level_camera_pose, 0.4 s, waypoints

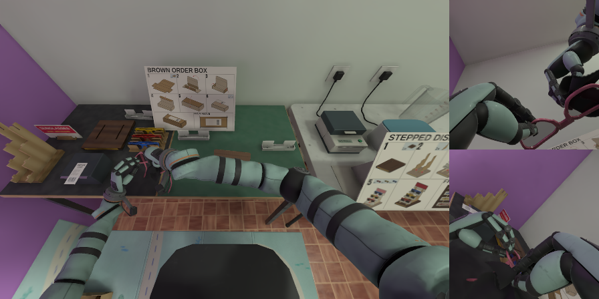R -244 455 276, -40 90 18, -71 -42 56, 0, tips 11 32 104, 19 42 105, 4 41 105. L -308 467 287, 56 -2 83, 11 99 -5, 0, tips 13 -34 105, 18 -44 106, 4 -45 105. Base. Head 0 45. Camera 1340, 0 81 59, 100 0 0
R439614319460590518429458556000t500500500i500500500m500500500 L423617322556498583511599495000t500500500i500500500m500500500 B500500500 E500500

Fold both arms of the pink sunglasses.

R441615317460590518429458556000t503510497i498491497m500496499 L423617322556498583511599495001t506473486i498519490m500509496
